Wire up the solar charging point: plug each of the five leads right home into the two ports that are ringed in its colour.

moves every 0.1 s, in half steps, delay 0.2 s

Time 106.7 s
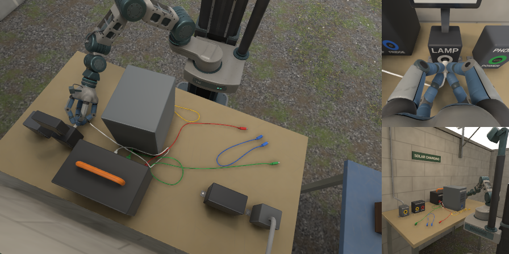C565 R396715354470554421447559561009t500487658i514500658m500516658r484500658e455633438

Rt500500499i494500499m500500499r500500499
Rt500503498i497500498m500498499r503500499
Rt500506497i493500496m500493497r508500497
Rt500510496i488500493m500488495r512500494
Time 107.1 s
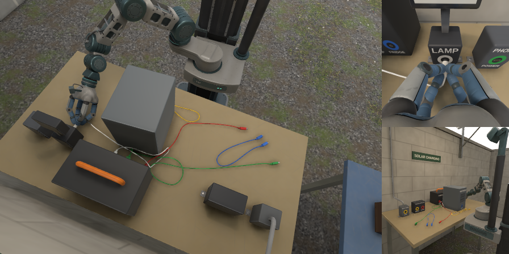C565 R396715354470554421447559561008t500489658i511500658m500516657r485500658e455633438

Rt500511495i486500492m500486494r514500493
R500496498t500509496i488500494m500489495r512500495
R499494494i488500494r511500495
R496496493t500509495i488500493m500489494r512500494
R495498489t500510495i486500493m500487494r513500493
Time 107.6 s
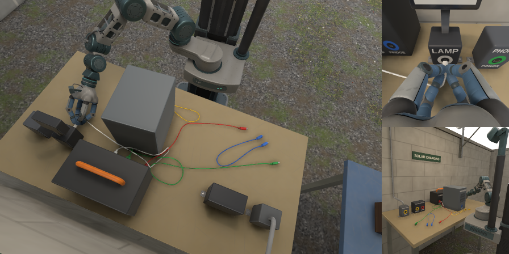C565 R396714354470554421447559561006t500490658i510500658m500515657r486500658e456633438

R496498484
R496498483
R495498479
R494500477
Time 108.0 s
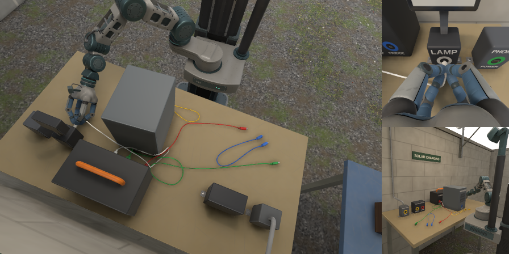C565 R395714353470555422448559561006t500491658i510500658m500515658r486500657e455633438

R496498476
hold
hold
R496500476
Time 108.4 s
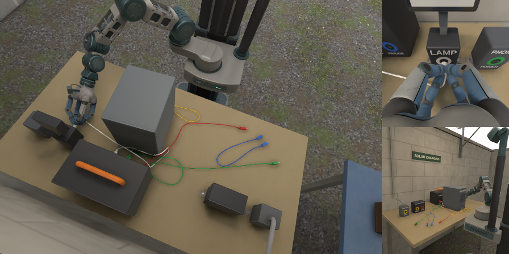C565 R395714353470555422448559562006t500491658i510500658m500515658r486500657e455633437

Rt500509495i487500493
R499498480t500504497i493500495m500492496r508500496
R500496484t500494499i504500498m500500498r499500499
R502496489t500488500i511500500m500506500r492500501
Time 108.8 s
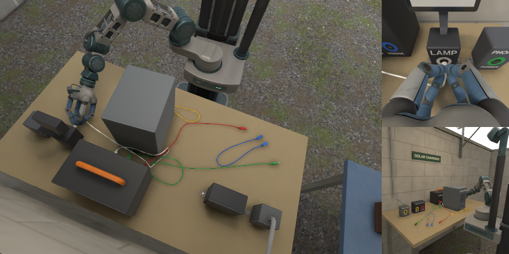C565 R395714353470555422448559561006t500491658i510500658m500516658r486500657e455633437

R501496494t500488500i511500500m500507500r492500500
R503498495i509500501m500507501r492500501
R505500495496498501500r496500500e503506505
R503502497i502500500m500501500r499500500
